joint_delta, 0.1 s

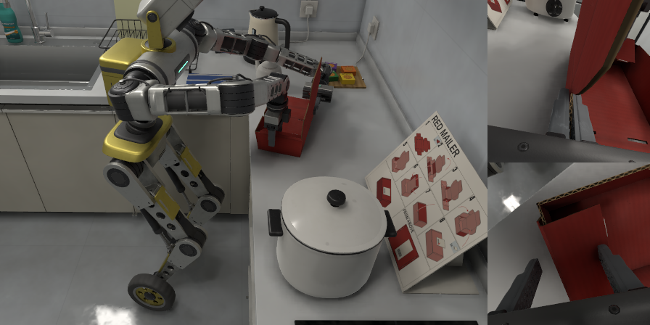R joints 103 3 -111 90 -77 64 -91, 400 67 66, 2 10 -99, 11 99 10, 70. L joints 58 47 -68 42 -31 93 -109, 501 279 54, -3 -96 -28, -100 3 1, 2. Torso joints 357. Base. Camera 573 -1060 896, -18 74 -64, 97 26 2

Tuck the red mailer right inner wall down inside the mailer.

R523504483555488469626499 L493491500484501502490498 T501 B500500500
